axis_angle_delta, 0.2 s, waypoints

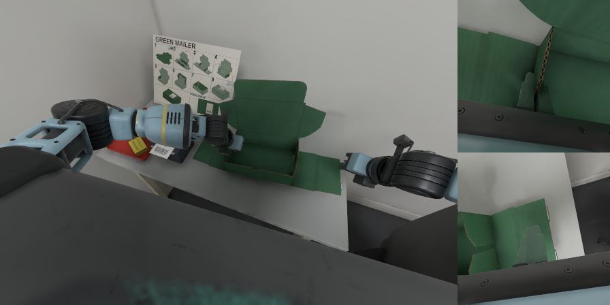R 503 -256 113, 54 16 -82, -5 -98 -22, 0. L 541 110 20, 41 -18 -90, -7 -98 16, 2. Base. Head 16 55. Camera 150 20 562, 55 16 -82, 28 -96 0

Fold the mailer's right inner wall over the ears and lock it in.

right position: -0.1 -4.3 -0.5; rotation: 1.00 0.08 0.00 2.5
left position: 0.0 0.0 -0.9; rotation: -0.97 0.23 0.00 5.1; gripper: 0.0
base: 0.0 0.0 0.0
